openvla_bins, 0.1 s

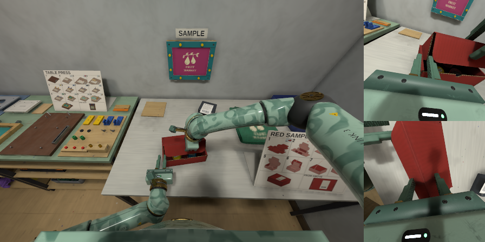R 25 115 607, -16 47 87, -4 -88 47, 50. L -98 183 601, -3 -62 79, 100 -3 2, 16. Base. Head 0 47. Camera 1474, 0 -69 -73

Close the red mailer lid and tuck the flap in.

129 134 130 138 127 129 113 117 130 119 128 128 128 55 128 128 128 128 128
